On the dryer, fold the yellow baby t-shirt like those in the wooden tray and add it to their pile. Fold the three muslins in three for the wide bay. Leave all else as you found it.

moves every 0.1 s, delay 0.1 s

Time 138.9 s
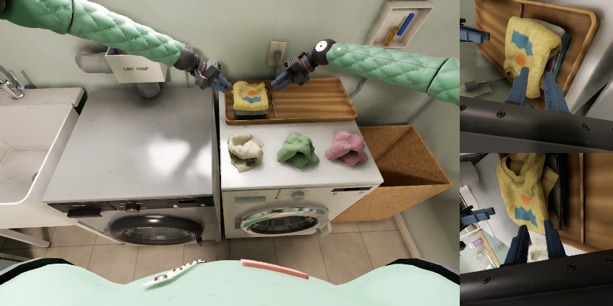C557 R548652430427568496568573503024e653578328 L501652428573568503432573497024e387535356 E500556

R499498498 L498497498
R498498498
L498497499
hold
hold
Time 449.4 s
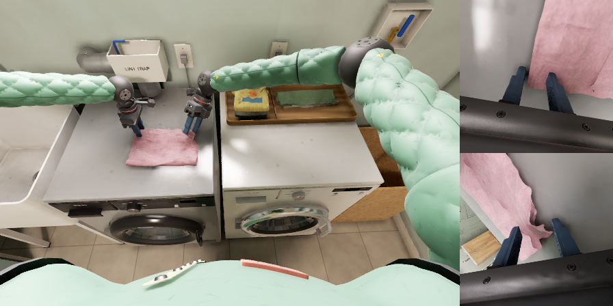C557 R462676389460576449548565560046e586579362 L409681395500600495500495400032e336562316 E500556

R501498498
hold
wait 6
R501499499500500500492
R501500499500500500484 L501499498500500500495
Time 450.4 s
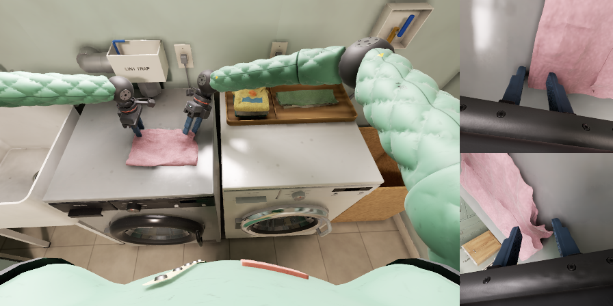C557 R462676389460576449547565560046e586579362 L409681395500600495500495400032e336562316 E500556

R502500500 L501499498499500500500
R502500500500500500486 L501499498499500500490
R501500500 L501499498499500500500
R501501499500500500494 L501499498499500500494
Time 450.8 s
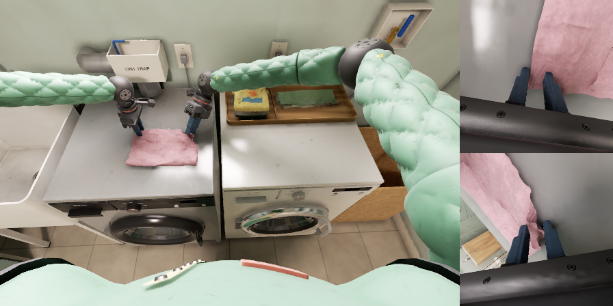C557 R462677389460576449548565560022e586580362 L409681395500600494500494400023e336562316 E500556

R501501499 L501499498498500500500
R501500499501500500496 L501499498498500500495
L501499498498500500500
R501499499500500500494 L501499498498500500494
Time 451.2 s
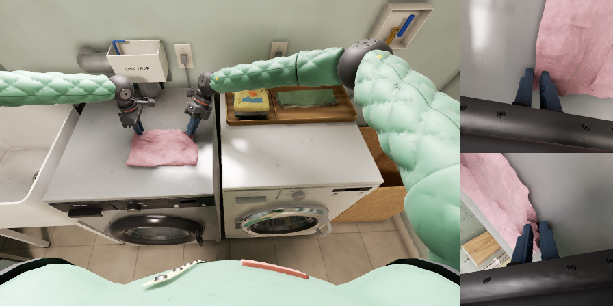C557 R462677389460577450548564560012e586580362 L409681395500600492500492400012e336562316 E500556

R501500499 L501499498497500500500
R501501499500500500505 L499501498497500501500
L499502498498500501503
hold
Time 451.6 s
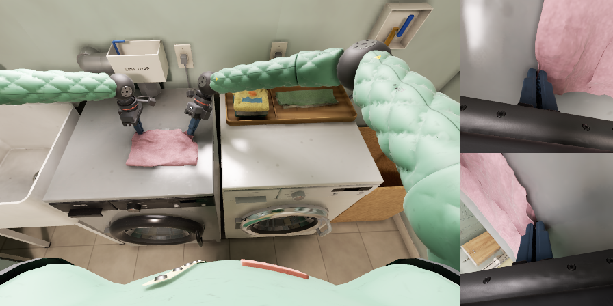C557 R462678390460576449548564560003e585580363 L409680395500599488500488401004e337562318 E500556

R501498499500500500495 L500502499500500500495
hold
hold
L500501498
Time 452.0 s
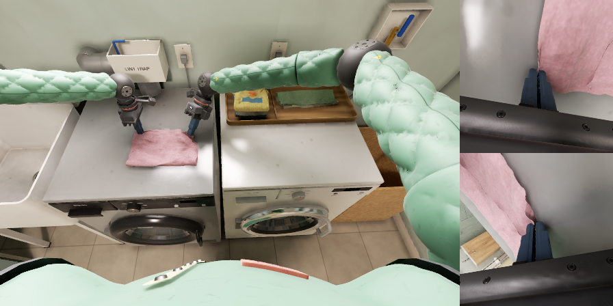C557 R462678390460576449548564560002e585580362 L409681395500599488500488401002e337562318 E500556

hold
hold
R502496498506496500500e492494503 L500497497503500500500
R503493497512492500500 L500492496506500500500
R503489497514490500500 L499488495508500500500
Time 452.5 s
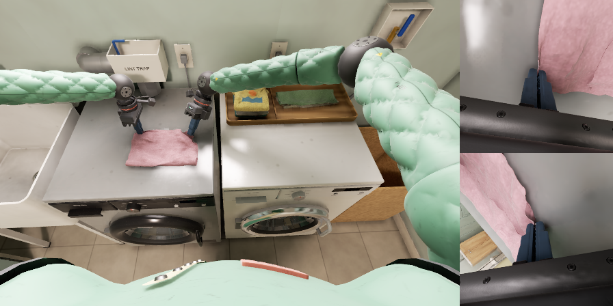C557 R463677389463580453544560567002e585576363 L409680394500600492500492400002e336561315 E500556

R505489495514490499500 L501485494508500500500e494493493
R506488494515489499500 L501484492508500500500
R507488493515489500500 L502484491508500500500
R507489492514490500500 L501485489508500500500
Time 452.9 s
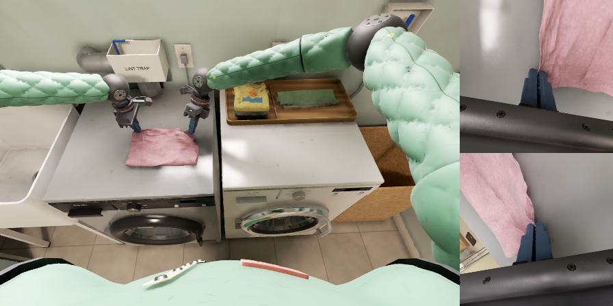C557 R465673387470589466533543584002e587565365 L409674391500600503500503400002e331558310 E500556

R506490491514490500500 L501486488508500500500
R505490490515489499500 L501486487508500500500
R503490488514489499500 L501487485508500500500
R502490487514490499500 L501488484508500500500
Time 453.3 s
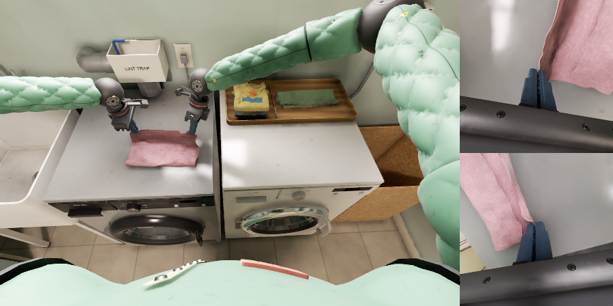C557 R466669384474594479522527594002e588557365 L409669387500599513500513401002e327557304 E500556

R502492485514490500500 L501490482508500500500
R501493484515490500500e486478502 L501492481508500501500
R501495484514490499500e483479502 L501494481508500501500
R501496484514489499500e483479501 L501496481507500500500
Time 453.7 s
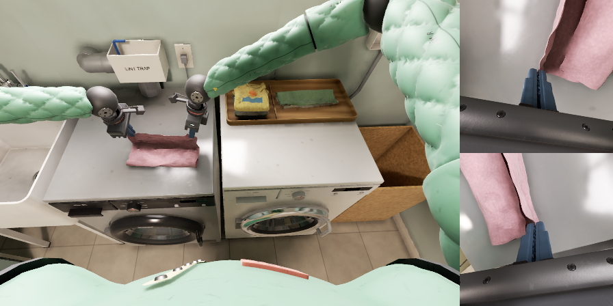C557 R466667378477597497506505600002e584543366 L409666379500597526500526403002e321557293 E500556

R501499483514490499500e484487501 L501499481507500500500e493505486
R501501483514490499500e485492501 L501500481508500500500e495502488
R501501484515490499500e485494501 L502500481508500500500e496501488
R502505484514490500500e486502501 L501505480508500500500
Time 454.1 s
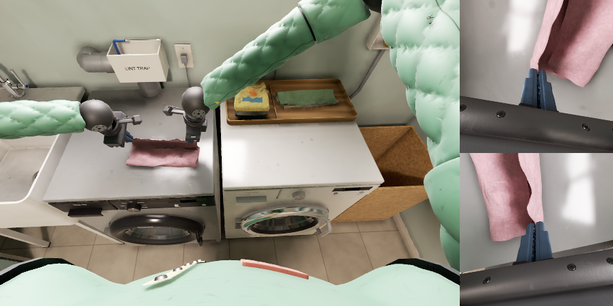C557 R466667372477596513491484598002e579536367 L409666372500593536500536407002e318558286 E500556

R501505484514489500500 L501505481508500500500
R501506486514489499500 L501507483508500500500
R501507487515490499500 L501507485508500500500
R501509488515490500500e501529502 L501509486508500500500
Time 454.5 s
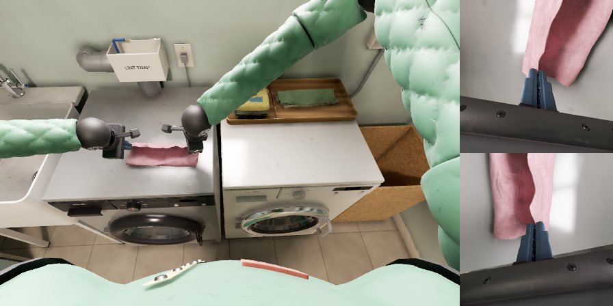C557 R466669366475592529476465591002e577538367 L410668365500589546500546411002e316561279 E500556

R501510489514490500500e509538501 L501510488508500500500e500504498
R502509492514490500500e513542499 L502510489508500501500e501507500
R501509492514489500500e512541498 L502510490508500501500e500510498
R501508494515489500500e508533498 L501510492508500500500
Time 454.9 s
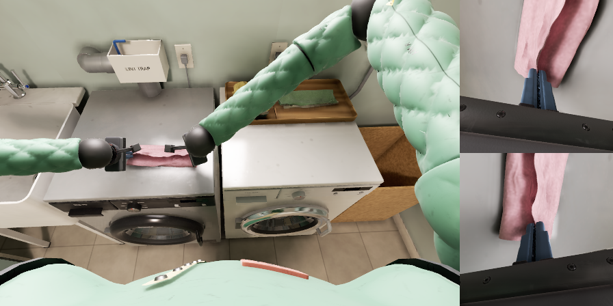C557 R466674363471586541465450579002e581551367 L410674362500584555500555416002e315563278 E500556

R500506495514490500500e505530497 L500508494507500500500
R500503496509494500500e503519498 L500504496504500500500
Re500510499
hold
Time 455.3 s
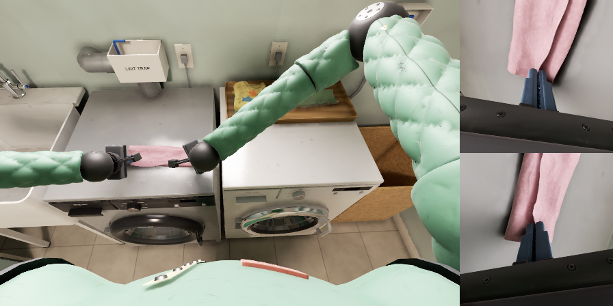C557 R466676362466579551457439566002e584563366 L409677360500579561500561421002e315566276 E500556

L501499499
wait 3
R501498498
R501499497 L501498498
R501499496 L501498497
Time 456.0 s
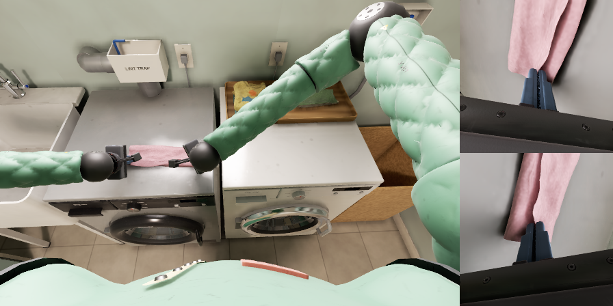C557 R466676362466579551457439566002e584563366 L409677360500579561500561421002e315566276 E500556

R501499495 L501499496
R501498494 L501499496
R501499494 L501498496
R501499495 L501498497
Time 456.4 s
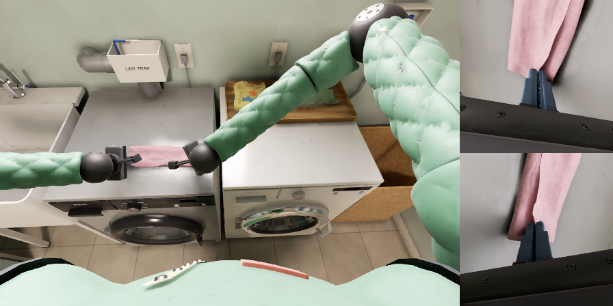C557 R466676360466579551457439566002e584563366 L409677359500579561500561421002e315567275 E500556

R501499496
L500499498
hold
L501498499
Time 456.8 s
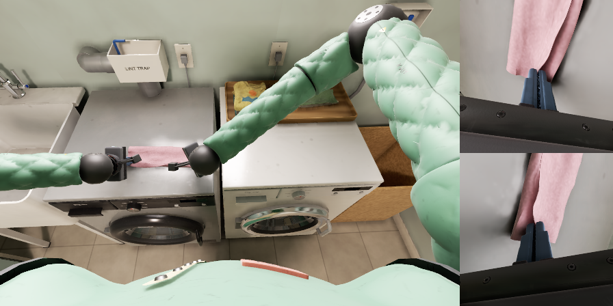C557 R466676359466579551457439566002e584564366 L409677358500579561500561421002e315566275 E500556

hold
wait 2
R501498497 L501498497
R501497496500500500514 L501498496501500500514
R501497496 L501497497
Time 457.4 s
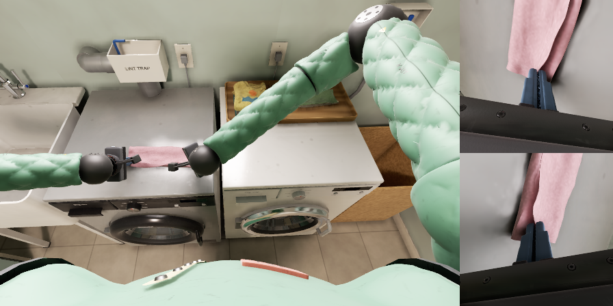C557 R466676358466579551457439566002e584564366 L409676358500579561500561421002e315566275 E500556

R501496498500501500517 L501496498500500500517
R501497498498505499500 L501496497497500500500
R502497497496510498500 L501496496495500500503
R503496496494513498500 L501496495494500500500
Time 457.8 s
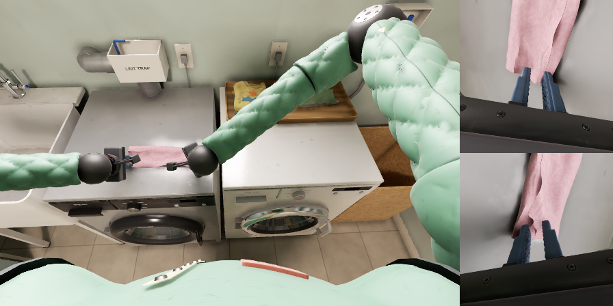C557 R467675358471581551461442571019e583564366 L409675357500581558500558419022e314566274 E500556

R503494495494514498505e492502501 L501495495494500500500
R503494495494514498500e490501501 L501494495494500500500
R502493495494514498504e492502501 L501493495493500500507
R502494497494513498500e494502501 L501494496493500501500
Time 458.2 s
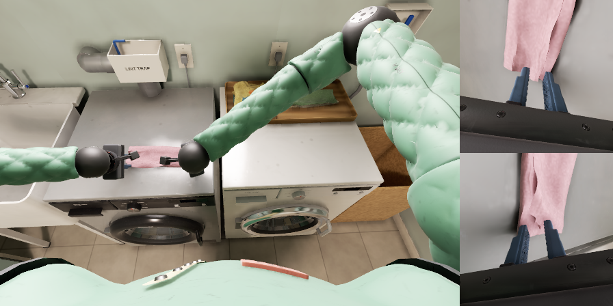C557 R467674356483586548475449583028e581565367 L409674355500586551500551414029e314564274 E500556

R501494499494513498504e493502501 L502494498494500501504
R499494500494514498500e491503501 L503494500494500500500
R497494500494514498504 L502494500493500500503
R497496499494513498500 L502495501493500500500
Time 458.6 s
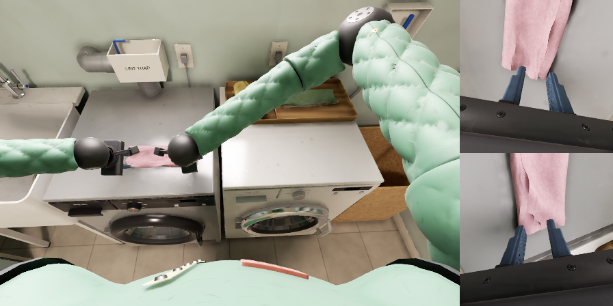C557 R467671356494591542491458590036e578565367 L410672355500591542500542409036e314562276 E500556

R497497499493512498504 L502497500493500500505
R497499498491508499500 L502498500491500500500
R497500498488503500504 L502500500488500500503
R498502498487501500500 L503502501487500500500
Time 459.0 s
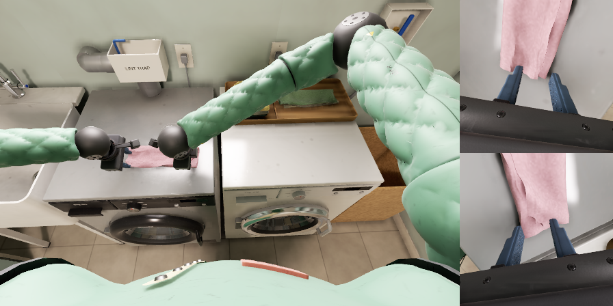C557 R465671356500596530501470596044e578568367 L410672356500595530500530405044e316560280 E500556

R498502498486500500504 L504502501486500500504
R498503497486500500500 L502503501486500500500e510496525
R499503497487500501500 L502503499487500500500
R500501498492500501500 L501501499492500500500
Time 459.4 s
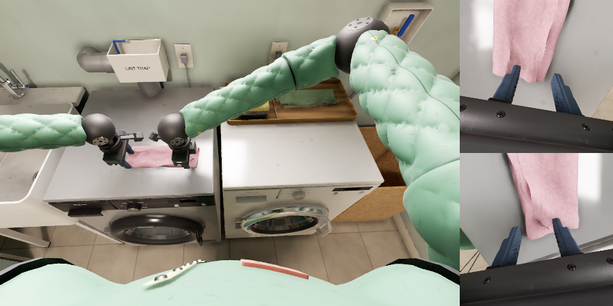C557 R464673355500599510501490599048e580571366 L411674356500599511500511401048e319559288 E500556

R501500498
hold
hold
R497500499 L501500498
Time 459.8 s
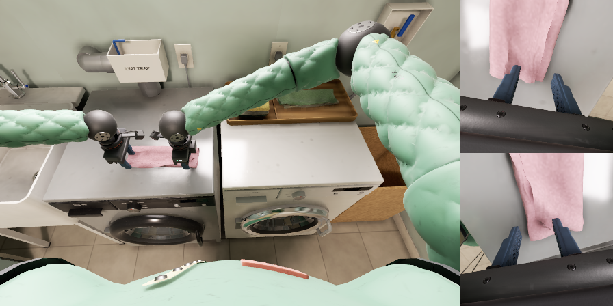C557 R464673355500600508501492600048e581572365 L411674356500600508500508400048e319559288 E500556

R494501500 L502501498
R492503501 L502503497
R493504501 L502504497
R495506500 L502506498
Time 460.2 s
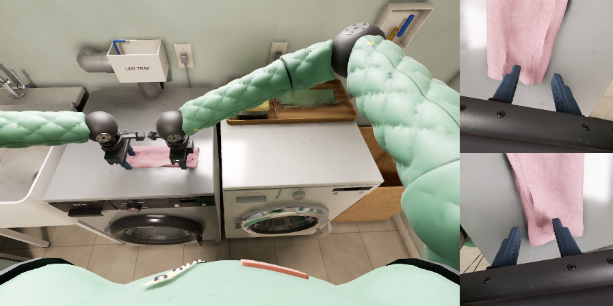C557 R461675355500600508501492600048e578573366 L411675355500600508500508400048e319559289 E500556

R499507499 L502507499
R501508499 L501508499
R502508499e493506499 L501508499
R501507499 L501506499
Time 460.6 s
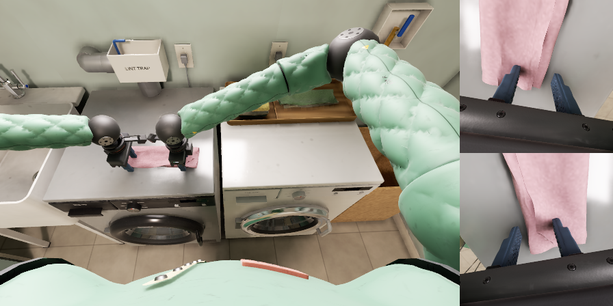C557 R460678355500600508501492600048e577575365 L412679355500600508500508400048e320561290 E500556

R501504499 L501504500
R501502499500500500500
hold
hold
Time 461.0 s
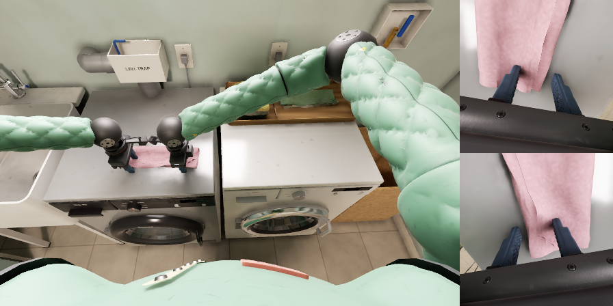C557 R460681355500600508501492600048e576576365 L412681355500600508500508400048e321562291 E500556

hold
R501499500500500500495 L501499500500500500495
R501499500501500500490 L501499500501500500490
R501499500 L501499501
R501499501502500500495 L501499500502500500495
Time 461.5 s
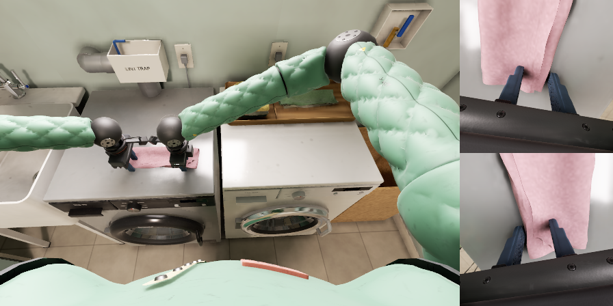C557 R460681356500600508501492600038e576576365 L411681356500600508500508400038e321562291 E500556

L501499501
R500498501502500500494 L501499500502500500495
L501499501502500500500
R501499500502500500495 L501499501502500500494
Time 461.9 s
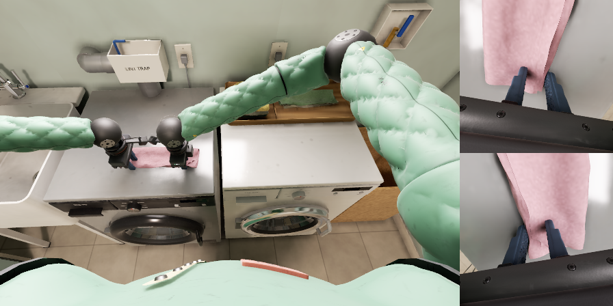C557 R460681357500599511501489599027e575576365 L411681356500599511500511401028e320562291 E500556

R501499500502500500500 L501499501503500500500
R501498500503500500495 L501499500503500500495
R501498500503500500500 L501499500503500500500
R501499500504500500495 L501499500504500500495
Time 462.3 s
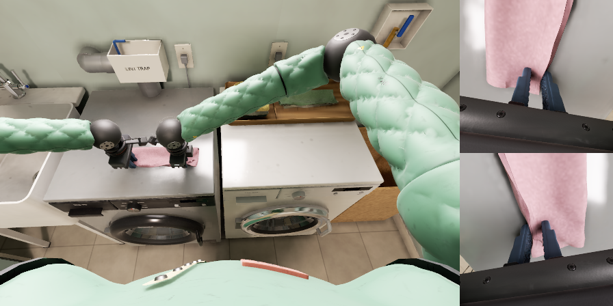C557 R460681357500599514501486599017e575575365 L412681357500599514500514401018e320562290 E500556

R501499500504500500500 L501499500504500500500
R501498500505500500494 L501499500505500500494
R501498500506500500500 L501499501506500500500
R501499500506500500500 L500500500507500500500
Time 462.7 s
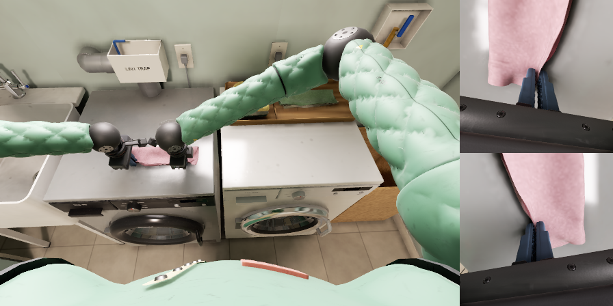C557 R460681358500598520501480598003e574575366 L412681357500598520500520402006e320563289 E500556

R500499500504500500500
hold
R501498499501500500500
R502499499501500500495 L501500499500500501500
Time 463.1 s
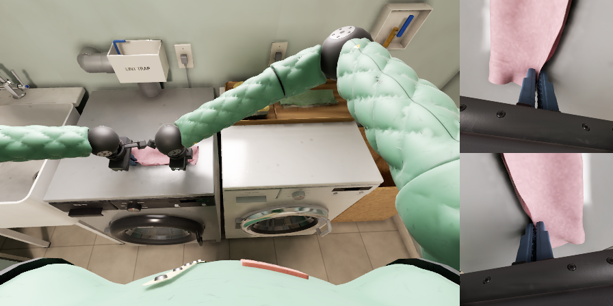C557 R460681358500597525501475597003e573574366 L412681358501597525500525403006e319564287 E500556

L501499499500500501490
hold
hold
L500502498
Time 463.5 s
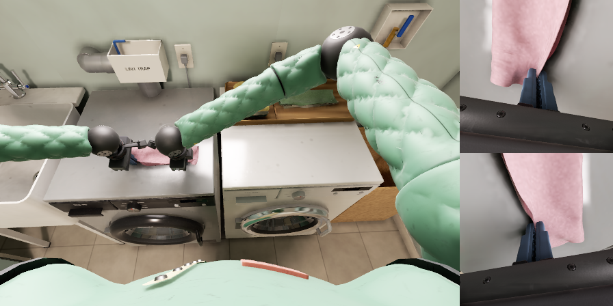C557 R460681358500597525501475597002e572574366 L412680358500597526500526403004e319563287 E500556

hold
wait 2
R501496500 L500501499500500500500
R501494501501499500500 L500498500
R501491503 L500494501501500501500
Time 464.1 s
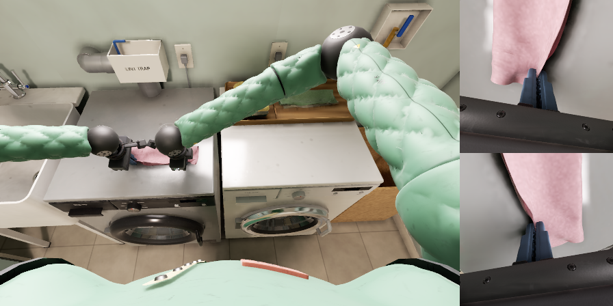C557 R460680358500597525501475597002e572574366 L412680358501596526500526404003e318563286 E500556

R500488504502499500500 L500491502501499501500
R500484505 L501488503e501496504
R500482505502500500500 L502482505501500500500e500494502
R501480507502500500500 L502479505502500500500e500493501
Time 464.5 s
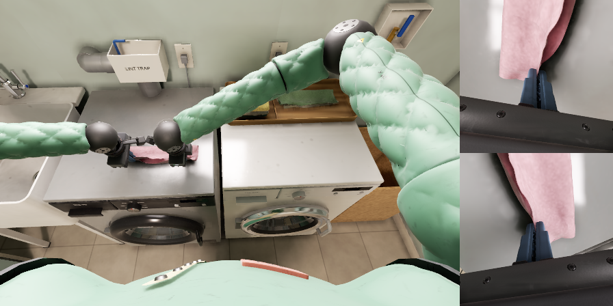C557 R460674360500596528500472596002e573570366 L412674360500596528501528404002e318561285 E500556

R501480507 L501480505502499500500e499493500
R501479508502499500500 L501479507502499500500
R501479508 L502480507
R503478509502500501500e502486501 L504478508502500500500
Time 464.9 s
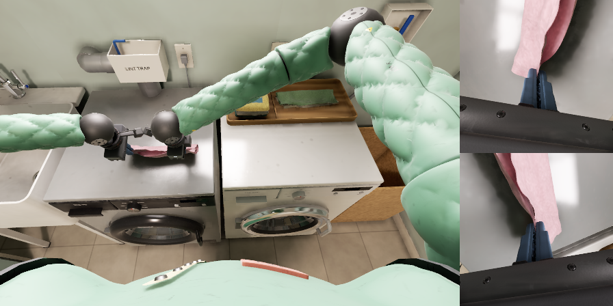C557 R460667364500595530499470595002e574565367 L412668363500595530502530405002e318559284 E500556

R507478510 L507478509
R512475512501500500500 L512475511
R517473513 L517473513501500501500
R521471515501500500500 L521471515
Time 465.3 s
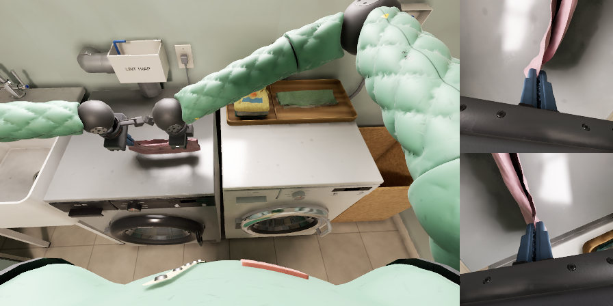C557 R463658368500595531499469595002e579559367 L415659367500595531502531405002e318557286 E500556

R524472516 L524471516501500500500
R526472516501500500500 L526472517502500500500
R527474516502500500500e526482495 L527474517e514490530
R529477516e526482494 L528477517
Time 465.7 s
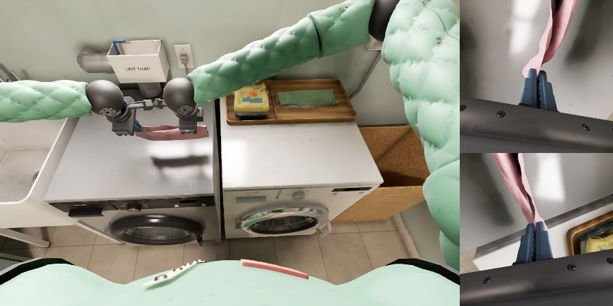C557 R473647375499595532499468595002e589550366 L424648374499594533501533406002e321554294 E500556

R529481515e525486494 L529480517501500500500
R529484516 L529484515e519495532
R530487515 L530486514
R534491514 L533490514
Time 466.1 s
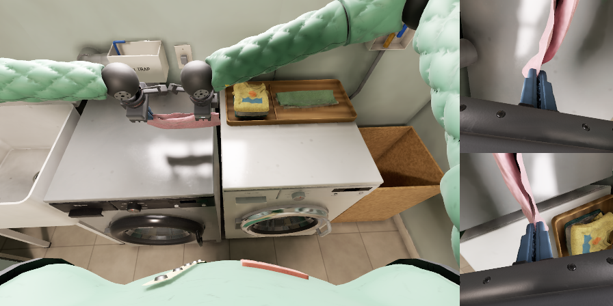C557 R486639383499594533499467594002e604542361 L437640382499594533501533406002e330550310 E500556

R535487515e531491489 L536487516
R538490515e532491488 L539489515
R540490515e531493487 L540490514501499500500
R542489515501499500500 L542489515
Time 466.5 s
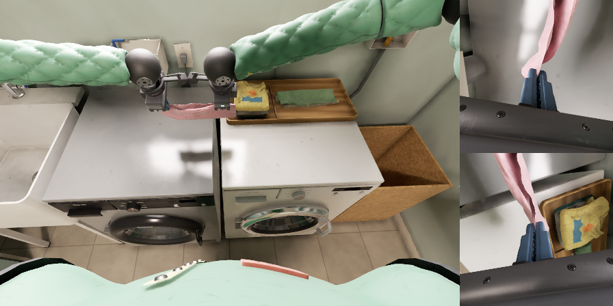C557 R499636388499594533499467594002e615539357 L451636387499594534502534406002e338549320 E500556

R543491515 L543491515
R545491515 L545491515
R546492515e532497481 L545492515e541500535
R546493515e530497481 L545492515e543499533
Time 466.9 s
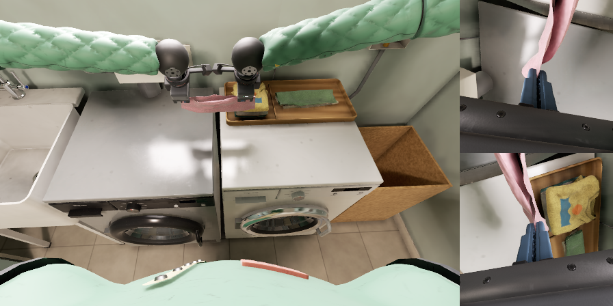C557 R519633396499594534498466594002e634536347 L470633395499594534502534406002e355548338 E500556

R544493516e529499481 L545493515e543501531
R545494516e528500480 L546494515e543503532
R544495516 L544496516e543505528
R544496517500499499500 L543496516e544505526
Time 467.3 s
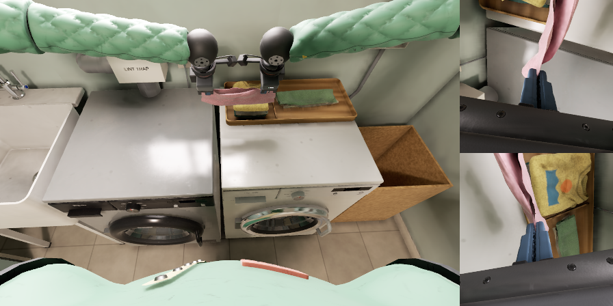C557 R535630402499594534498466594002e643534340 L486631401499594534502534406002e367547346 E500556

R542497516 L541496516500499500500e544504524
R541499516 L541498516e543507522
R542497518 L542498517e544508521
R543500518 L543501517e547509520
